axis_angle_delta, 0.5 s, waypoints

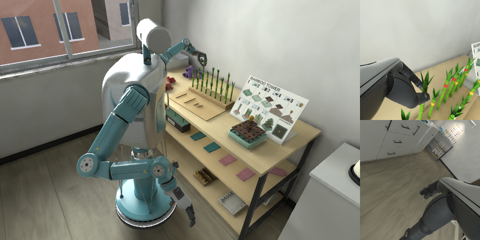R 324 -502 58, -1 -1 -100, 82 -58 0, 96, tips 15 -12 123, 21 106 124, 4 106 125. L 332 684 235, 35 -61 -71, -87 -50 0, 0, tips 15 -35 124, 16 -57 125, 6 -44 69. Base. Camera 372 -1024 879, -10 81 -57, 99 14 2

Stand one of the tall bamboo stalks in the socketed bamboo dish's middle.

right position: 0.0 0.0 0.0; rotation: 0.48 -0.88 0.00 0.2; thumb: 0.0 0.0 0.0; index: 0.0 0.0 0.0
left position: -1.6 -1.6 11.7; rotation: 0.12 0.56 -0.82 0.1; gripper: 0.0; thumb: 0.1 -1.2 -0.4; index: 0.2 1.1 -0.4; middle: 0.0 0.0 -0.5
base: 0.0 0.0 0.0
